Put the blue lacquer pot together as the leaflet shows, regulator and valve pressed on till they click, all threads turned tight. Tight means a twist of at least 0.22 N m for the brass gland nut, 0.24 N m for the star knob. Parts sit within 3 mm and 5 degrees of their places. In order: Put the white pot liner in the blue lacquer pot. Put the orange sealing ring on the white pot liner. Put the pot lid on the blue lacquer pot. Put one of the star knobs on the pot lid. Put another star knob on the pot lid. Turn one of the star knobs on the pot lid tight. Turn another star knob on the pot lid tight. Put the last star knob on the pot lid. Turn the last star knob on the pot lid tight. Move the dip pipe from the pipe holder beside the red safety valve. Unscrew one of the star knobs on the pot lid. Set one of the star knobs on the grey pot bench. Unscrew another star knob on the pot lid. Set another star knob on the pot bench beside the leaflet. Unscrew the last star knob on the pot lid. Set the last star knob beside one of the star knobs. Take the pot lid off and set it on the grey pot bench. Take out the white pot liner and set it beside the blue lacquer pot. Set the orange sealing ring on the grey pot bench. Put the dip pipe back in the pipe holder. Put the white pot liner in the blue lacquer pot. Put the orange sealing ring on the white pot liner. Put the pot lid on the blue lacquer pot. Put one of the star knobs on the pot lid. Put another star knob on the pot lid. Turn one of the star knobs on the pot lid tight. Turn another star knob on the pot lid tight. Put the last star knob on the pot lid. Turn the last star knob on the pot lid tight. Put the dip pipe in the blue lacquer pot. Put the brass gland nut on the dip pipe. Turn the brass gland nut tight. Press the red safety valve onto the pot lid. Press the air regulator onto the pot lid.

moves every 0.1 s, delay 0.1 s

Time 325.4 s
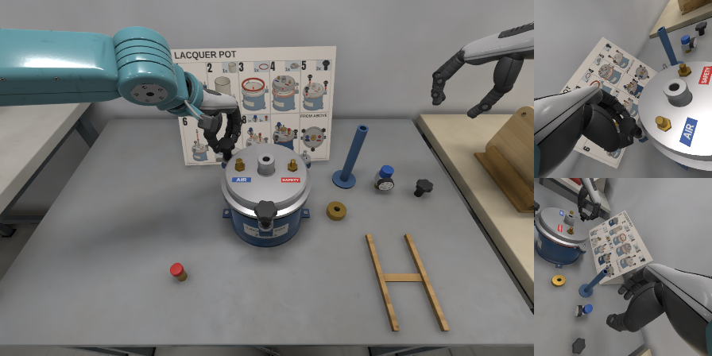C550 R582560345500600500429500570042t515518625i521575625m504575625e624529264 L476582345501600500457501410026t513474624i522432625m504433625e399523292 E500550

hold
L503499501500499500500t511461482i498527490
L503499501500493500500
L503499500500486500500
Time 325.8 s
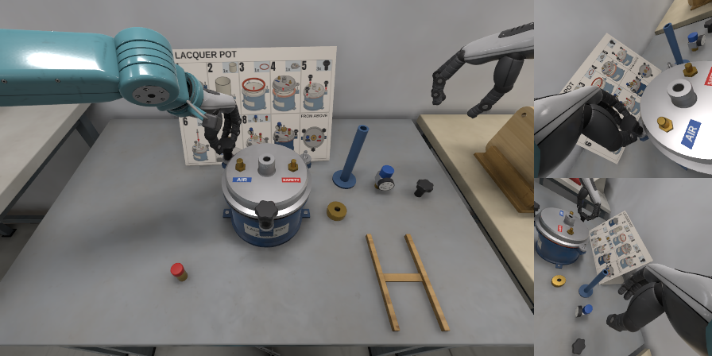C550 R582560345500600500429500570042t515518625i521575625m504575625e624529265 L476583345500600500459500409026t516474624i524432625m503435624e400523292 E500550

L503499500500482499500t510461482i496527489m501509496
L504499501500481499500
L504499501500480500500e516494507
L503499501500480500500e517494507
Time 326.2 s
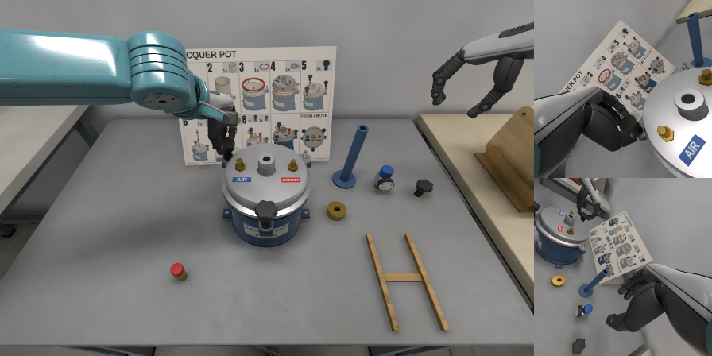C550 R582560345500600500429500570042t515518625i521575625m504575625e624529265 L476582345500600500483500401026t516474624i522431625m503435624e405522295 E500550

L503499501500481500500
L503499502500481500500
L503499502500481500500
L503499502500481499500
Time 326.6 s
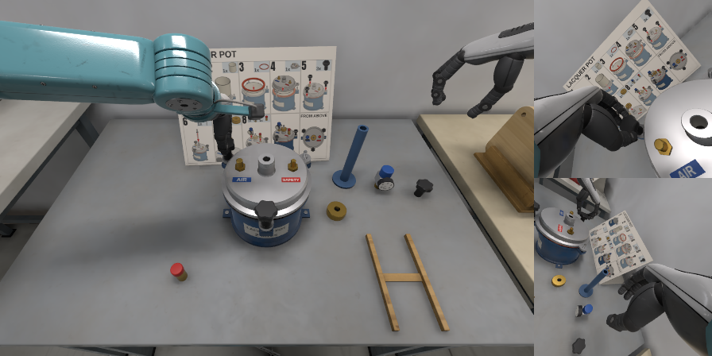C550 R582560345501600500429500570042t515518625i521575625m504575625e624529265 L476582345500600500511500401026t517474624i522431625m503435624e411521297 E500550

L503499502500488499500
L503499502500495500500
hold
Lt507461482m502508497
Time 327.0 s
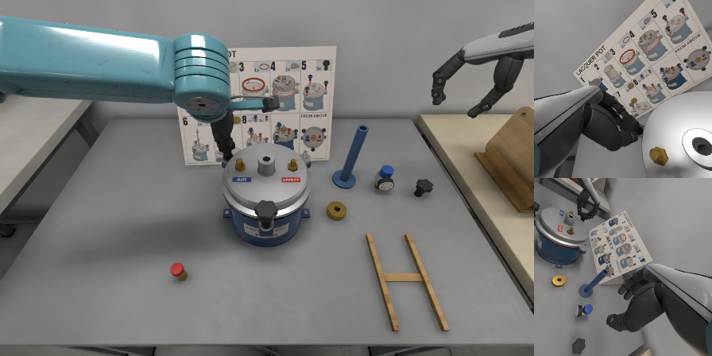C550 R582560345500600500429500570042t515518625i521575625m504575625e624529265 L476582345500600500526500403026t517474624i521431625m503435624e414521298 E500550

L501500501
hold
L501500501
hold
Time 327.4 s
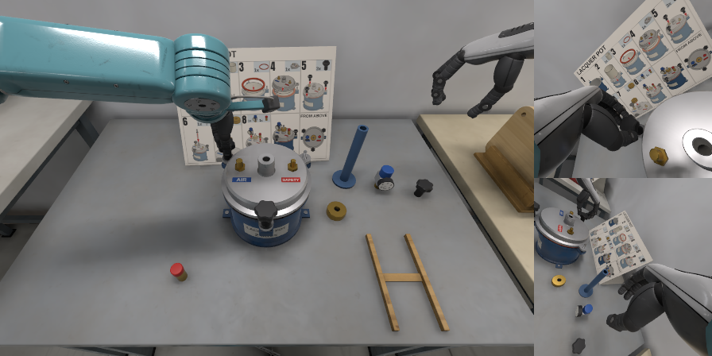C550 R582560345500600500429500570042t515518625i521575625m504575625e624529265 L476582345500600500526500403026t517474624i521431625m504435624e413521298 E500550

L500500500
hold
Lt505461483
hold
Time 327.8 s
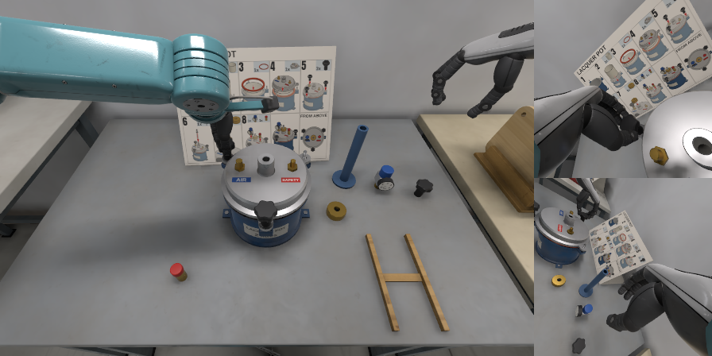C550 R582560345500600500429500570042t515518625i521575625m504575625e624529264 L476582344500600500526500403026t518474624i522431625m504435624e413521298 E500550

hold
L500500500
Lt504462482
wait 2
Lt502476492i499517495m501505498
Lt500496499i500503499m500501499
Lt500501500i500499500m500499500
Lt500501500i499499500m500499500
Lt500501500i499499500m500498500
Lt500502500i500498500m500497500
Lt499508500i500493500m500492501
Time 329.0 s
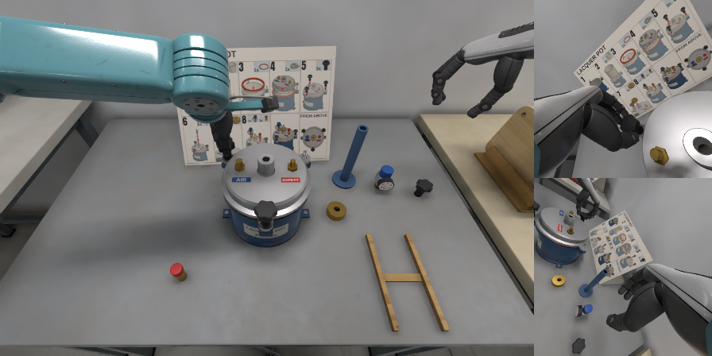C550 R582560345500600500429500570042t515518625i521575625m504575625e624529264 L476582344500600500526500403031t518477624i521428625m504432624e413521298 E500550

Lt498513500i500487500m500487501
Lt498515500i500484500m500483501
Lt498516500i500483500m500482500
Lt499516500i500483500m501482500
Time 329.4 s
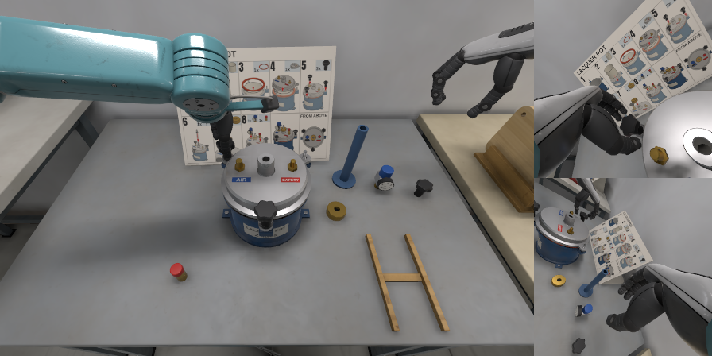C550 R582560345500600500429500570042t515518625i521575625m504575625e624529264 L476582344500600500526500403060t516490625i522413626m504417625e413521298 E500550

Lt499513500m501487500
Li500495500
Li500501500m500497500
L500500502
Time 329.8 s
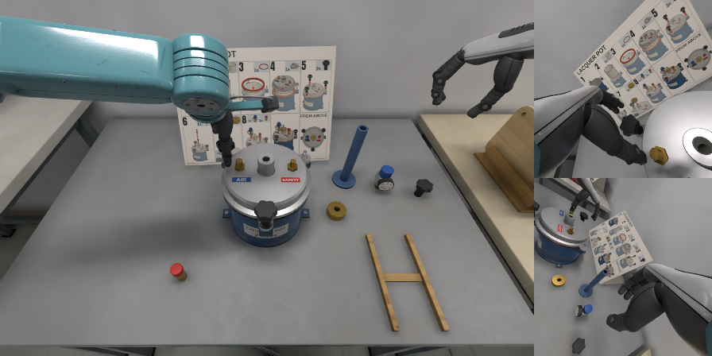C550 R582560345500600500429500570042t515518625i521575625m504575625e624529264 L476582344500600500526500403090t515505625i522400626m504401626e413521298 E500550

L501500506
L501500509
L500500511
L498500511
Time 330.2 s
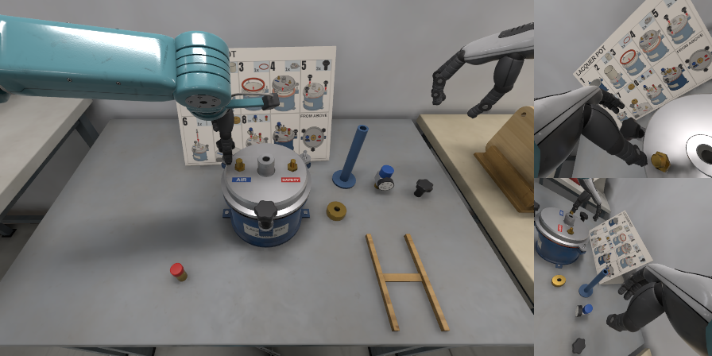C550 R582560345500600500429500570042t515518625i521575625m504575625e624529264 L476582348500600500526500403089t515505625i522401626m504401626e414522298 E500550

L496501511
L499501513
L506501518
L510500521
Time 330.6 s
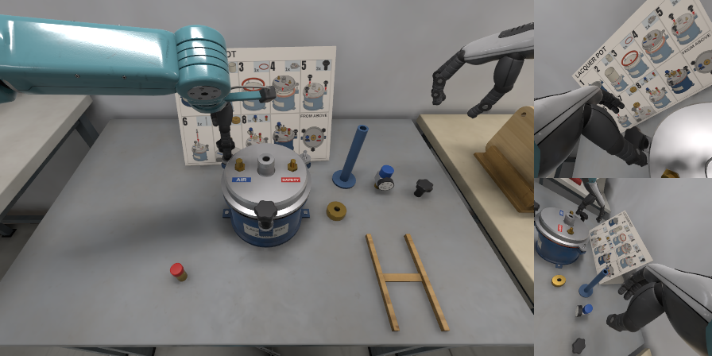C550 R582560345500600500429500570042t515518625i521575625m504575625e624529265 L476583353500600499525499403094t512510623i522401626m504401626e416523299 E500550

L504499524t503496501
L494499523t503491503
L483500517t500488503
L477500507t496488503e485497495
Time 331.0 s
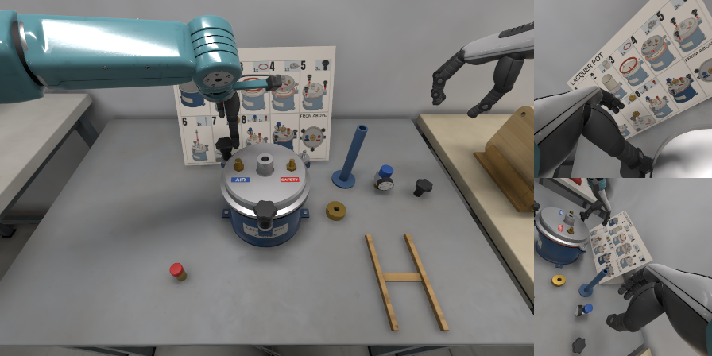C550 R582560345500600500429500570042t515518625i521575625m504575625e624529264 L476582361500600500526500403096t521512623i522401626m504401626e418524300 E500550

R499500500 L476501495t491489502
L480502485t486494501
L492502478t487502499
L505500478t491509498
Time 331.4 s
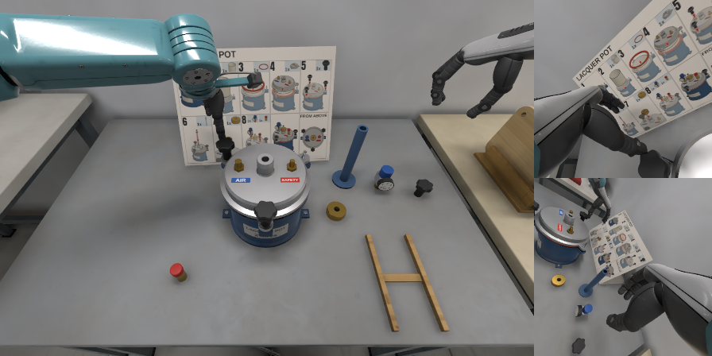C550 R582560345500600500429500570042t515518625i521575625m504575625e624529264 L469583359500600500526500404077t516493627i522401626m504401626e411523297 E500550

L517499484t496511498
L522499493t501513498
L523499504t507512498
L519498514t512506500
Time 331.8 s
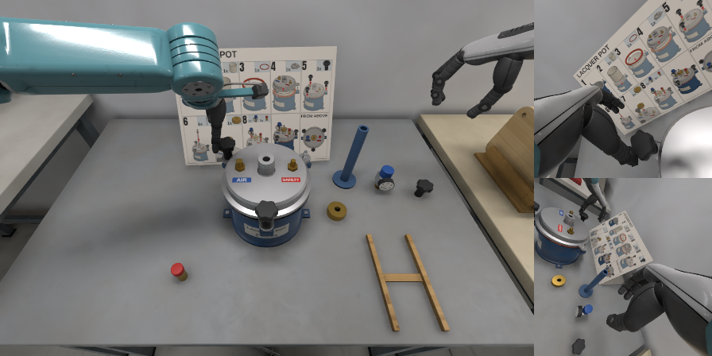C550 R582560345501600500429500570042t515518625i521575625m504575625e624529265 L474583354500600500525500403091t501507622i522401626m504401626e415523299 E500550

L508498521t515499502
L495499524t515492503e507499502
L483501518t507489503
L478500507t500490503
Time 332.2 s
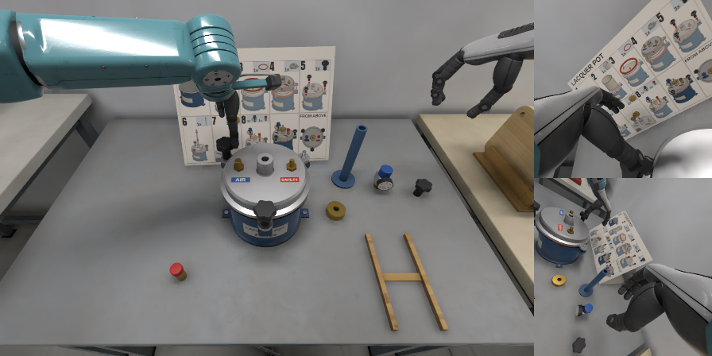C550 R582560345500600500429500570042t515518625i521575625m504575625e624529264 L475582361500600500526500403095t525511623i522401626m504401626e418524300 E500550

L477499495t496492502
L481501485t490494502
L491502478t487501500
L504502477t488510499
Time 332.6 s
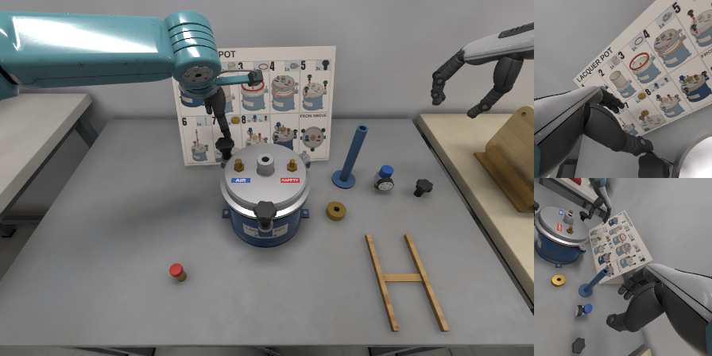C550 R582560345500600500429500570042t515518625i521575625m504575625e624529264 L469582359501600501527500404075t527491626i522401626m504401626e411523297 E500550

L516503480t485518498
L523503488t490526497
L526502500t500528496
L521501512t508521496
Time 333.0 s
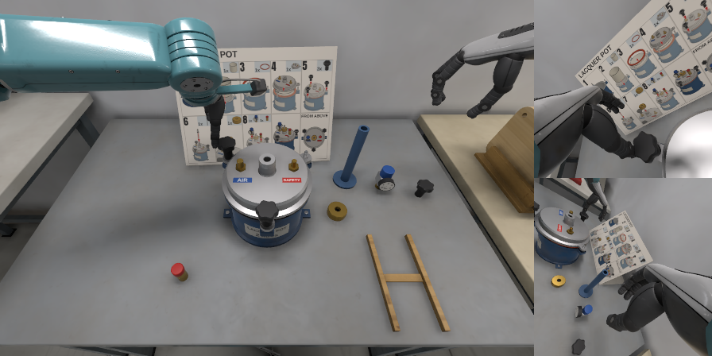C550 R582560345501600500429500570042t515518625i521575625m504575625e624529265 L475582354500600499525500403093t497509621i522401626m504401626e415523299 E500550

L510500520t514509500e516501505
L497499521t516498503e507500502
L484499517t514490505e494499498
L478500508t508483507
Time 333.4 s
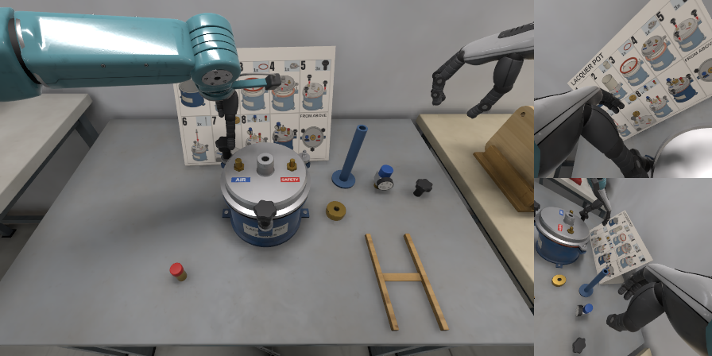C550 R582560345500600500429500570042t515518625i521575625m504575625e624529265 L476582360500600499525499403096t516527617i522401626m504401626e418524300 E500550

L476501497t501478507
L480501489t493475507
L487503483t488476506
L497505482t484480505
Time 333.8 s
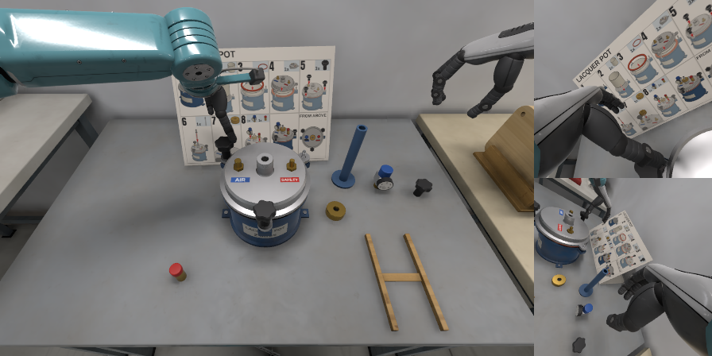C550 R582560345500600501429500570042t515518625i521575625m504575625e623529265 L470580358502600500527499404096t539512621i522401626m504401626e411523298 E500550

L507506486t477484504
L514507494t477489503
L516508504t479493502
L511509513t480496500e518502506
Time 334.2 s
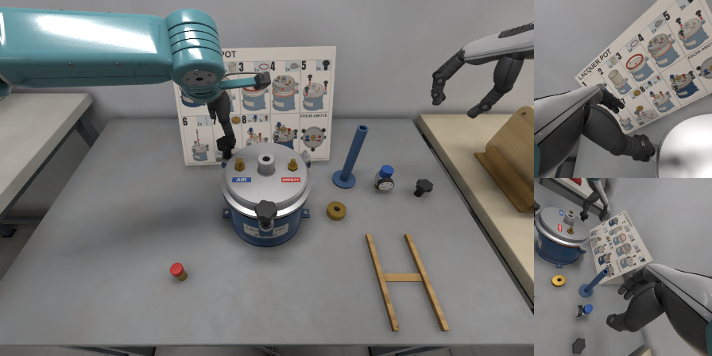C550 R582560345500600501429500570042t515518625i521575625m504575625e624529265 L475579354502600499526499404082t524498624i522401626m504401626e416522299 E500550

L502509520t481496499e513502504
L492508521t486494500
L481507517
L473506510t490484502
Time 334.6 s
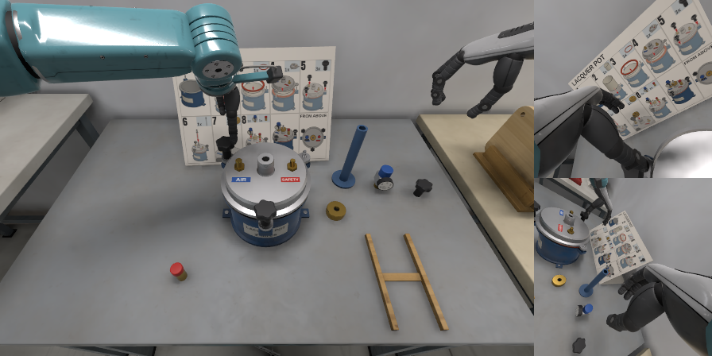C550 R582560345500600501429500570042t515518625i521575625m504575625e623529265 L476581361502600498526498404096t515516622i522401626m504401626e418523301 E500550

L471505499t487479503
L474504491t481474504
L483505485t478472504
L499508481t485476501
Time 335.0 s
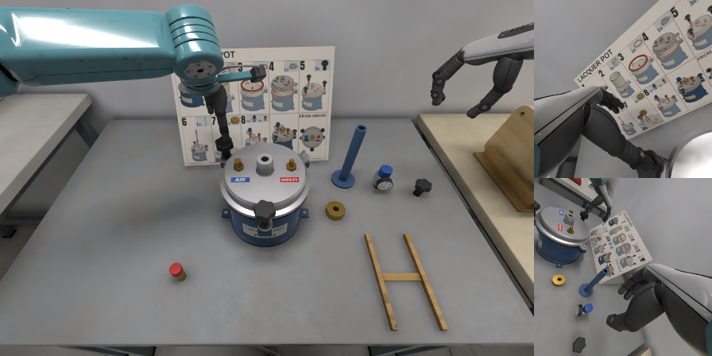C550 R582560345500600501429500570042t515518625i521575625m504575625e624529265 L470580358502600499527499404092t513508624i522401626m504401626e412522298 E500550

L510510485
L516511493t489491499
L516512503t494499499e517502506
L513512512t499504500e517504506
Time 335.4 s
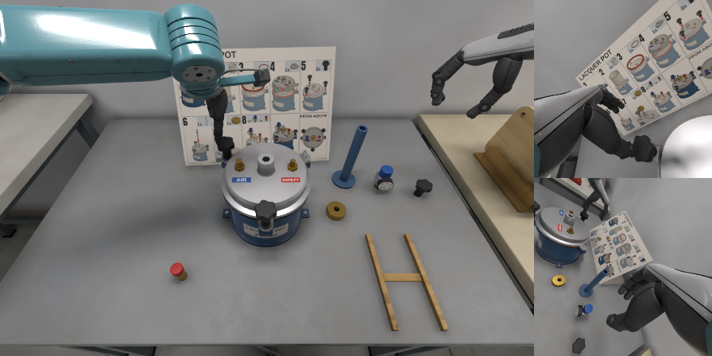C550 R582560345500600500429500570042t515518625i521575625m504575625e624529265 L476579355501600499526498403074t497490623i522401626m504401626e416522299 E500550

L505510518t506506501e511505504
L496509519t513505503
L486507515t518501504
L480506507t521496505
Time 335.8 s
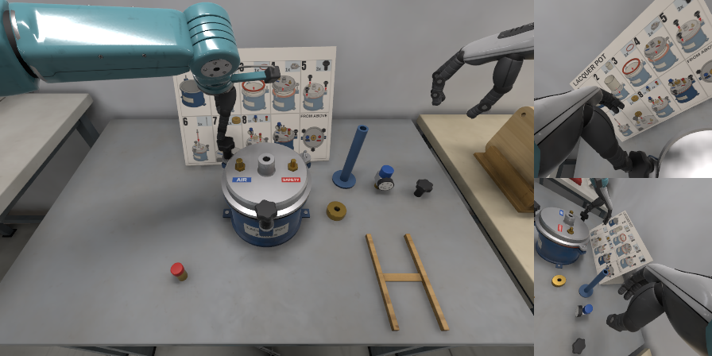C550 R582560345500600501429500570042t515518625i521575625m504575625e624529265 L476580361500600498525498403091t495507621i522401626m504401626e418523300 E500550

L480506497t519491505
L484506488t519487505
L493507481t513486504
L503509480t507488502
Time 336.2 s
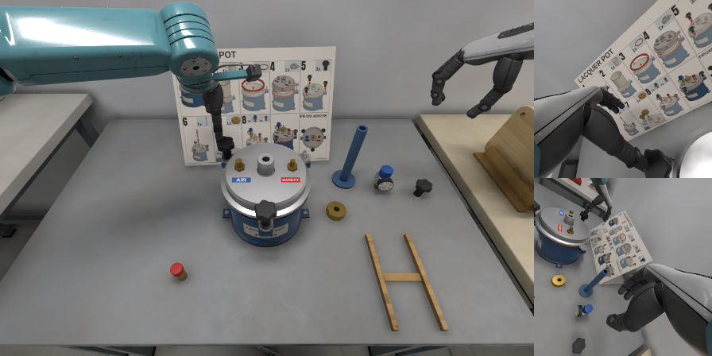C550 R582560345500600501429500570042t515518625i521575625m504575625e624529265 L469579359501600499526499403091t519506625i522401626m504401626e411523298 E500550

L514510484e506499502
L520512492t502498500e516500506
L521512503t503501500
L516512512t505503499
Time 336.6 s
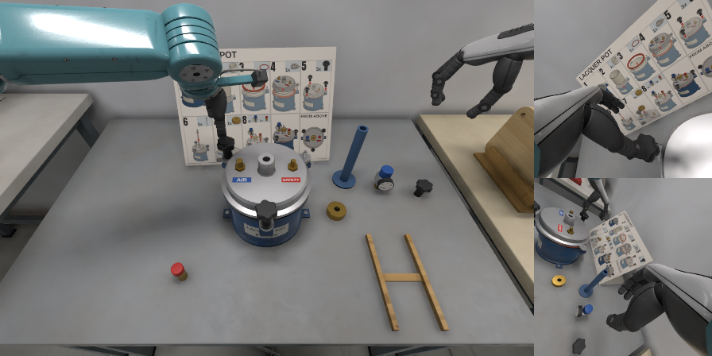C550 R582560345500600500429500570042t515518625i521575625m504575625e624529265 L474579355501600499525498403082t515498626i522401626m504401626e415521299 E500550

L508512518t508504499
L498511518t510501500
L488509514t512497501
L481507506t511492502
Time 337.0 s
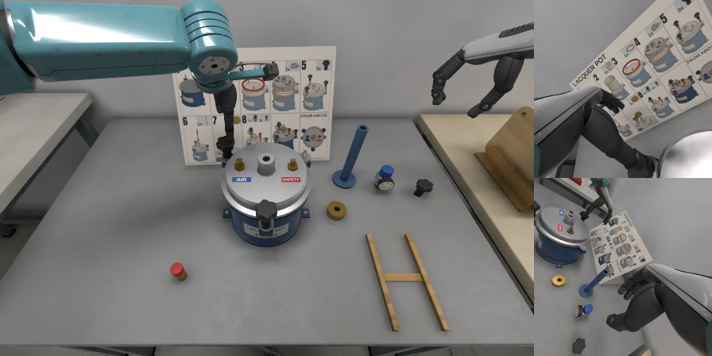C550 R582560345500600501429500570042t515518625i521575625m504575625e624529265 L475580361501600497525497403096t514513622i522401626m504401626e418523300 E500550

L479506496t507487503
L483506488t501485504
L491507482t497484504e488497495
L501508480t493487503
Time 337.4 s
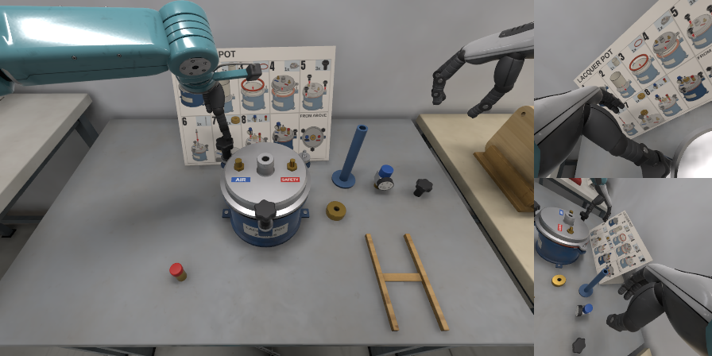C550 R582560345500600500429500570042t515518625i521575625m504575625e624529265 L470579358502600499526499403089t533505624i522401626m504401626e411522298 E500550

L511510484t484491502
L515512489t482499501
L510513493t483505500
Lt486511498
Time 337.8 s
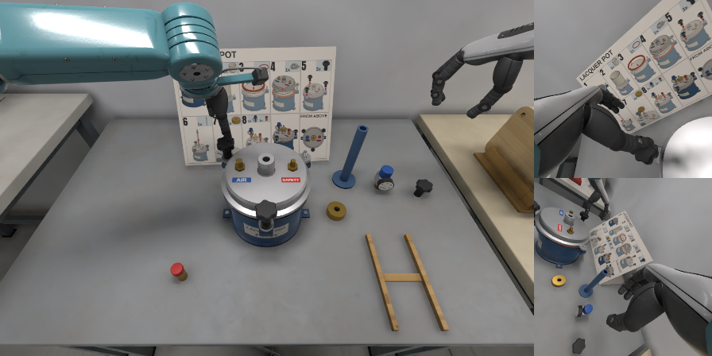C550 R582560345500600500429500570042t515518625i521575625m504575625e624529265 L474578354502600499526499403073t520489626i522401626m504401626e413521298 E500550

Lt488516497
L498514496t488519496
Lt489520496
L499512496t497506499i500502500m500502500
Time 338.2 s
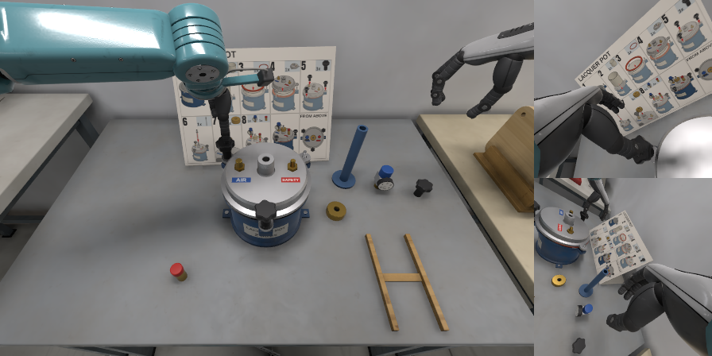C550 R582560345500600500429500570042t515518625i521575625m504575625e624529265 L474579354502600499526499404082t512498625i522401626m504401626e414522299 E500550

L500511492t503495500i500507500m500508500
L502508489t506489501i500511500m500512500
L502508488t506489501i500510500m500512500
L503508489t505489500i500510500m500512500
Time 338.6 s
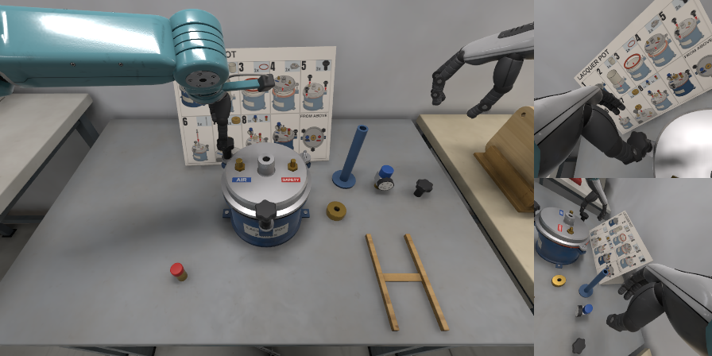C550 R582560345500600501429500570042t515518625i521575625m504575625e624529265 L475580351501600499526499403065t511492624i521412626m504412626e414522299 E500550

L503508490t504491500i500511500m500512500
L503508490t504498500i500510500m500505500
L503507490t504498501i500504500m500504500
L503507491t504500501i500502500m500502500
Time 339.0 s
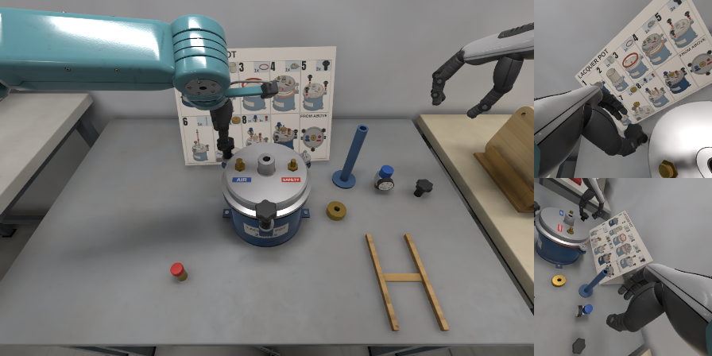C550 R582560345500600500429500570042t515518625i521575625m504575625e624529265 L476580347500600500526499403042t512479623i521423626m504421626e413521298 E500550

L503506493t504495500i499506499m500506499
Lt504507502i500501500m500501500
Lt504511502
Lt505514502
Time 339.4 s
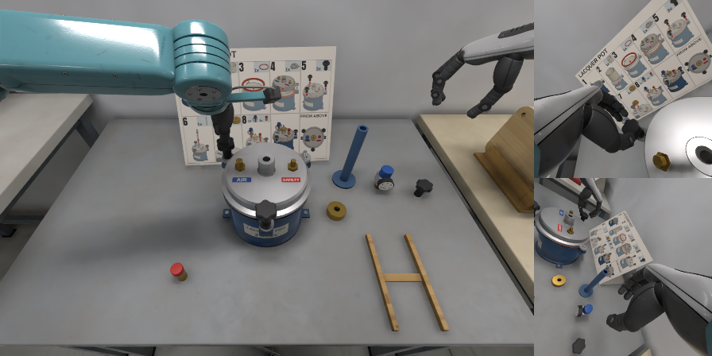C550 R582560345500600500429500570042t515518625i521575625m504575625e624529265 L476580346500600500526500403034t512474623i521425625m504425625e413521298 E500550

Lt505514502i500499500
Lt504510501
Lt499499500
Lt498496500
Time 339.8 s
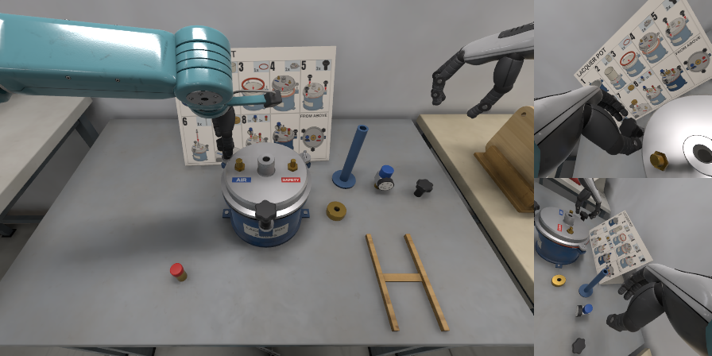C550 R582560345500600500429500570042t515518625i521575625m504575625e624529264 L477581345500600500525500403049t517488625i521424626m504424626e413522298 E500550

hold
Lt499497500
Lt499497500i500504500m500503500
L500501500500499500500t500494500i500506500m500505500
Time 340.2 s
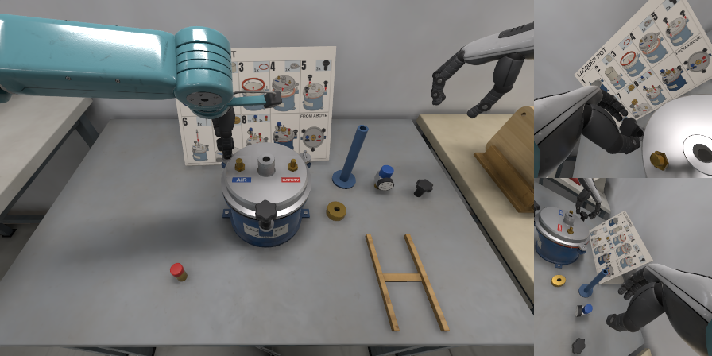C550 R582560345500600500429500570042t515518625i521575625m504575625e624529264 L477581345500600500526500403042t515482625i521426626m504425626e413522298 E500550

L500501500500498500500i500506500m500505500
L500500499500498500500t500495500i500506500m500506500e503495500
L500500499500498500500t500495500i500506500m500506500e502497500
L500500500500497500500t500494500i500506500m500506500e503500501
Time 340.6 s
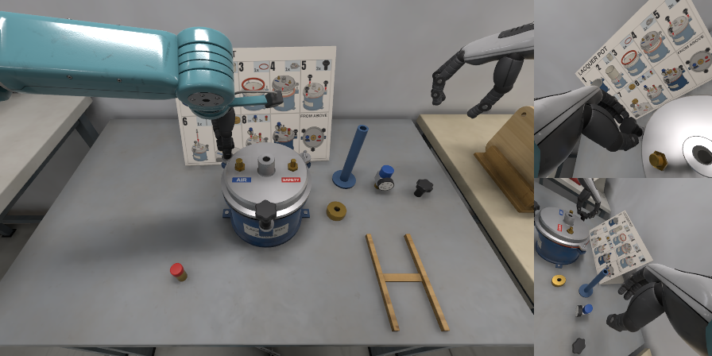C550 R582560345500600500429500570042t515518625i521575625m504575625e624529264 L476581345500600500528500404032t515478625i521431626m504431626e414521298 E500550

L500500500500495500500t500498499i500503499m500501499e503500501
L500500500500494500500t500491498i499506498m500502499
L500501500500493500500t501484496i499511497m500505498
L500500500500490500500t502480495i499513497m500507498
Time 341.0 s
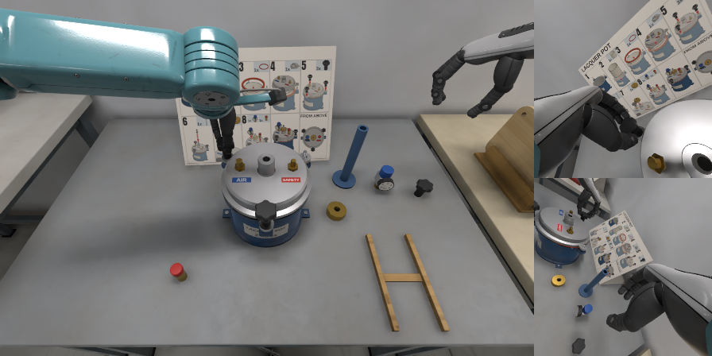C550 R582560345500600500429500570042t515518625i521575625m504575625e624529264 L477581345500600500536500407029t514477625i521432626m504432625e416521299 E500550

L500499500500487500500
L500499500500484500500t503480495i499514496m500507498
L500499500500480500500
L499499500500470500500e525501505
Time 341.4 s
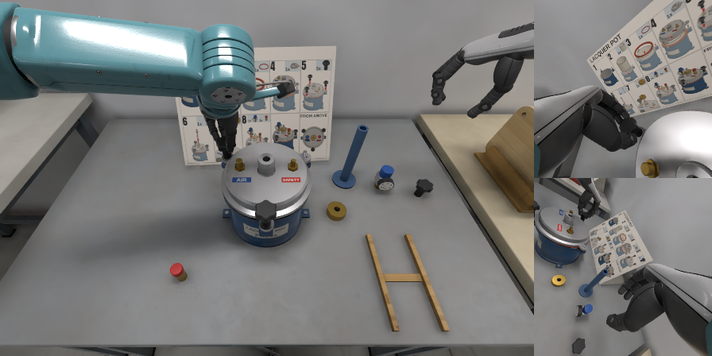C550 R582560345500600500429500570042t515518625i521575625m504575625e624529264 L477581345500600500561500421028t514476625i521433626m504433625e422522301 E500550

L499498500500460500500e534499505
L500498500500455500500e539495503
L500498499500457501500e539492500
L500497499500472501500
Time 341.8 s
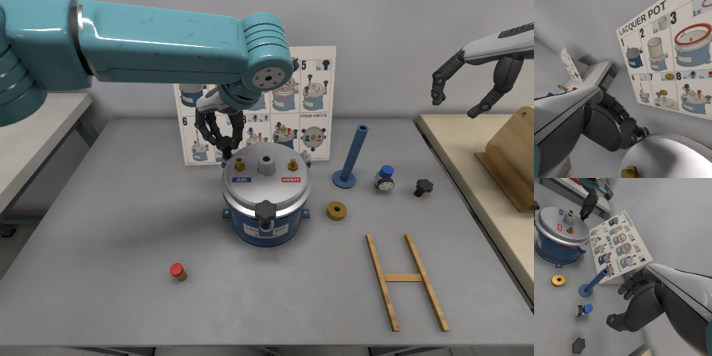C550 R582560345500600500429500570042t515518625i521575625m504575625e624529264 L476581345500600500594500465028t515476625i521433626m504433625e437520302 E500550

L500498499500489500500
L500498499
hold
hold
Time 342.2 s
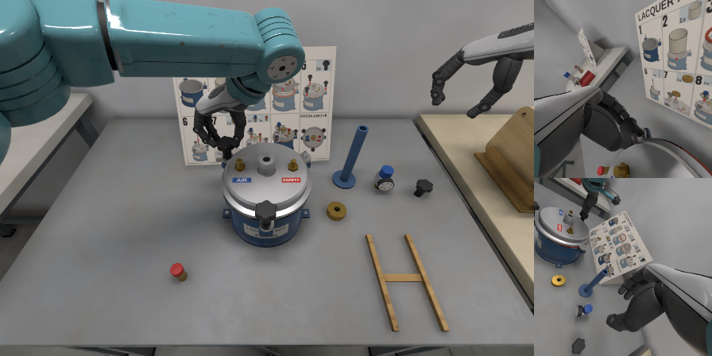C550 R582560345500600500429500570042t515518625i521575625m504575625e624529264 L476581345500600500597500474028t515476625i521433626m504433626e440521302 E500550

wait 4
Lt502482496i499512497m500506498
L500499500t501492498i500505498m500503499
Lt500501500i500499500m500499500
L500499500500501500500t500501500
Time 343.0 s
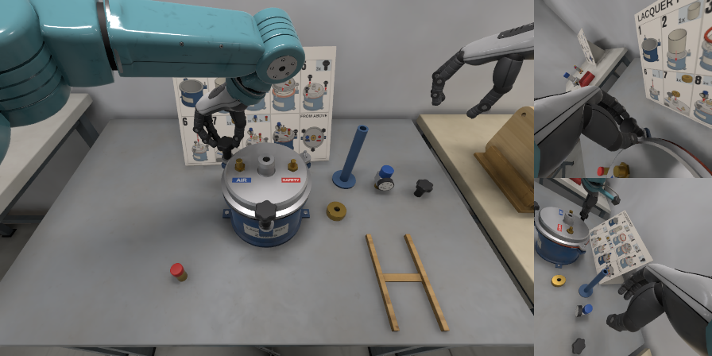C550 R582560345500600500429500570042t515518625i521575625m504575625e624529264 L476581345500600500597500474030t515477625i521432626m504432626e440521302 E500550

L499500500500508500500t500501500i500499500m500498500
L498500500500515500500t500502500i500498500m500498500e489493499
L497501501500518500500t500504500i500496500m500496500
L497501502500518500500t499508500i500490500m500491500
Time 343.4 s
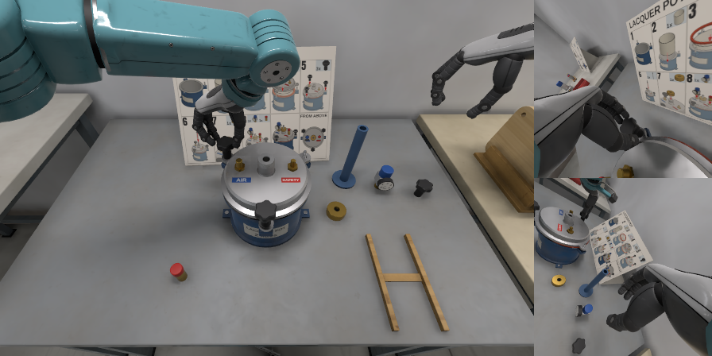C550 R582560345500600500429500570042t515518625i521575625m504575625e624529264 L476581345500600500590500457036t516481625i521429626m504429626e436518301 E500550

L497501502500518500500t499514499i500487500m500487500
L498501502500518500500t500519498i500484499m500484499
L499501502500518500500t500517499i500483499m500483499
L499501503500518500500t500514500i500484500m500483500
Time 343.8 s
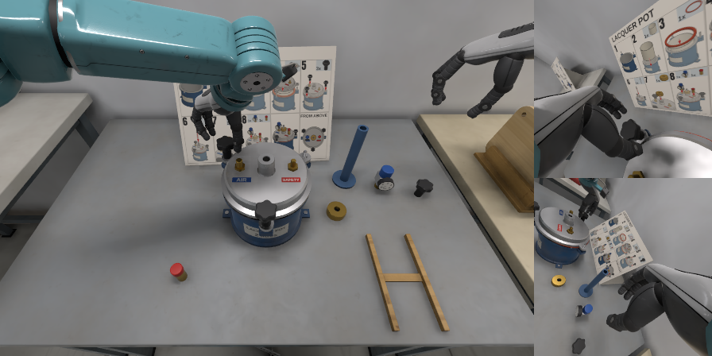C550 R582560345500600500429500570042t515518625i521575625m504575625e624529264 L475581346500600500576500435072t515499624i521412625m504412625e429517301 E500550

L499501503500518500500t500507500i500489500e485494496
L499501503500518500500t500503500
L500500503500518500500
L500501504500519500500
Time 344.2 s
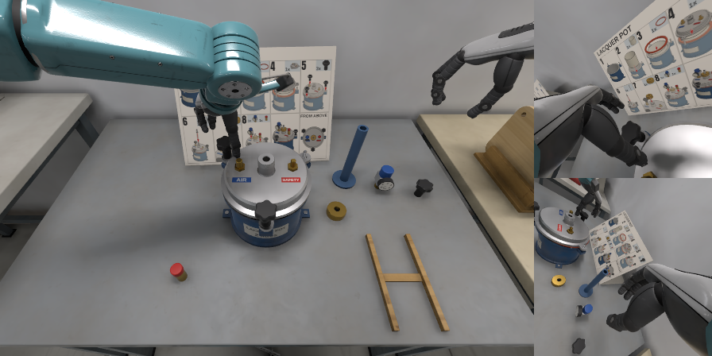C550 R582560345500600500429500570042t515518625i521575625m504575625e624529264 L475582348500600500556500417090t515506624i521401625m504401626e423516299 E500550

L501501504500518499500
L501501503500518499500
L501501503500518500500
L501501504500518500500
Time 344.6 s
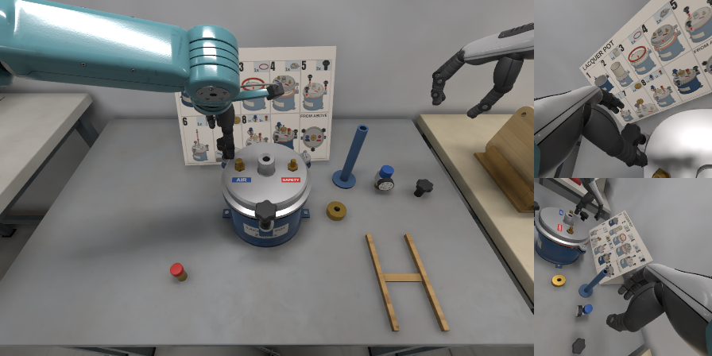C550 R582560345500600500429500570042t515518625i521575625m504575625e624529264 L475582349500600500532500405091t515506624i521401625m504400626e417517298 E500550

L502501504500518500500
L503501504500518500500e488501496
L503500503500518500500e489500496
L503500503500518499500
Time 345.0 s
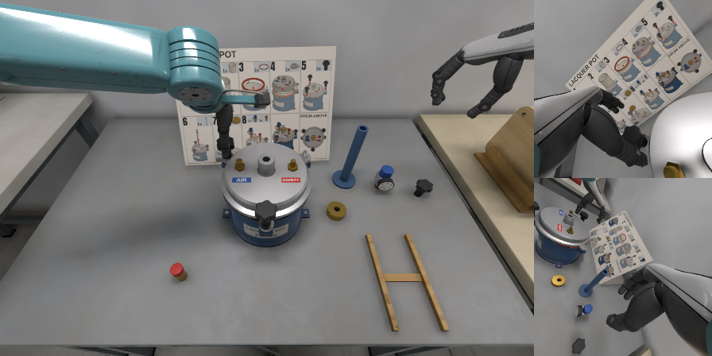C550 R582560345500600500429500570042t515518625i521575625m504575625e624529265 L476582351500600500505500400091t515506624i521401625m504400626e412517297 E500550

L504501503500518499500
L504501503500517500500
L503500504500511500500
L503500505
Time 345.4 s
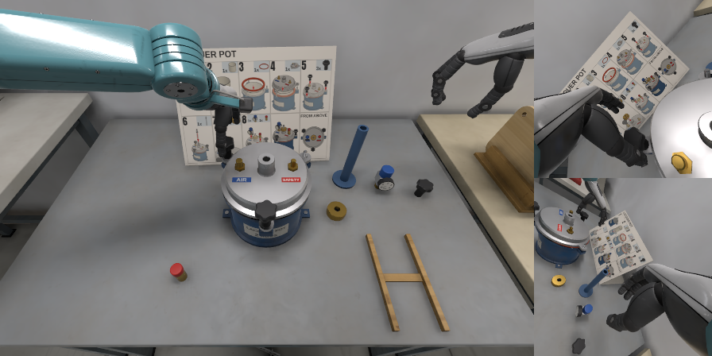C550 R582560345500600500429500570042t515518625i521575625m504575625e624529264 L478582352500600500483500402091t515507624i521401625m504400626e409519296 E500550

L510500507
L517500509t500497501e517498506
L515499515t502494502
L508499522t502490503
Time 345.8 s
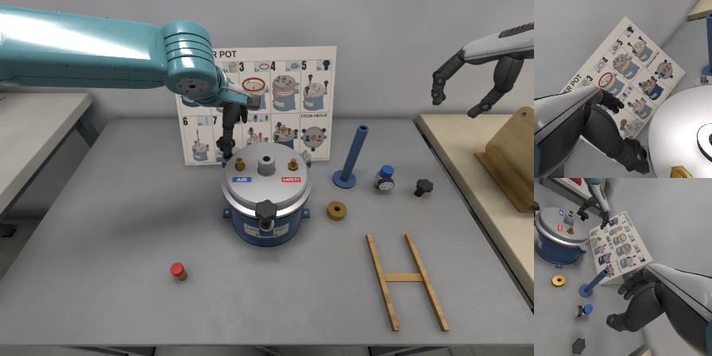C550 R582560345500600501429500570042t515518625i521575625m504575625e624529265 L483582355500600500482500402096t516513622i521401625m504400626e414519298 E500550

L495500522t499488503
L484500518t496488503
L477501508t492491502
L475502497
